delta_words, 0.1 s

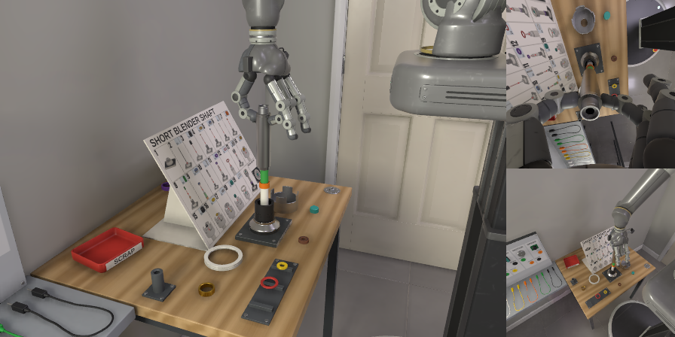R 21 252 905, 0 100 -2, 81 -1 -59, 29, tips 0 -28 158, 30 94 176, 0 24 160, -30 96 176. Base. Camera 1326, -1 38 93, 100 1 0

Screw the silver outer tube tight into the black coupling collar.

R right 1 down 11 away 1 tipaway 0 close 15t500509496i500500500m500486493r500500500
